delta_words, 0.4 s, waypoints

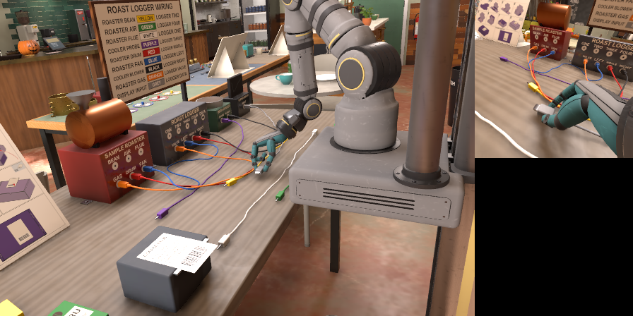R 30 422 963, -24 82 -52, -91 0 41, 6, tips 12 25 105, 13 51 105, 6 37 61. Base. Camera 448, -3 37 93, 100 8 0

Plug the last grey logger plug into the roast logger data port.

R left 6 up 58 away 19 tipaway 2 cw 8 tipleft 4 close 6t501506498i501495499m500500496 B500500500
